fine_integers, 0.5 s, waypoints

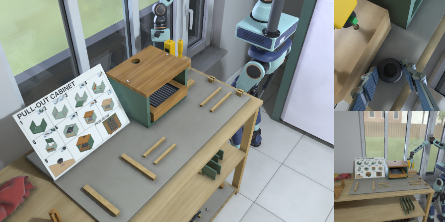R 357 458 51, -27 26 -93, 70 71 -1, 52. Base. Camera -657 1606 1119, 48 -56 -68, -76 -65 0
35678,45818,5143,-10587,-25646,-1973,5237,0,0,0

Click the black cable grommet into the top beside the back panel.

35591,46058,24812,-10640,-25653,-1944,4290,-10,-2,0
